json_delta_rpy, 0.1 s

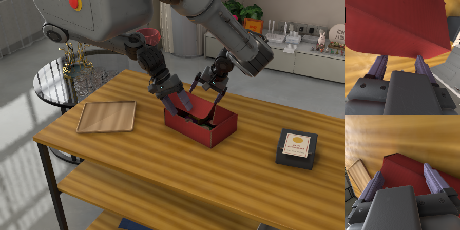R 454 17 101, 0 50 -87, 41 -79 -45, 94. L 289 -17 131, 17 -50 -85, 20 -83 53, 64. Base. Camera -628 -902 933, 59 60 -54, 69 -72 -4

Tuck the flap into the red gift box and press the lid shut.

{"left": {"position": {"x": 4.7, "y": 0.8, "z": -7.3}, "rotation": {"roll": 0.3, "pitch": -0.2, "yaw": -0.9}, "grip": 0.67}}
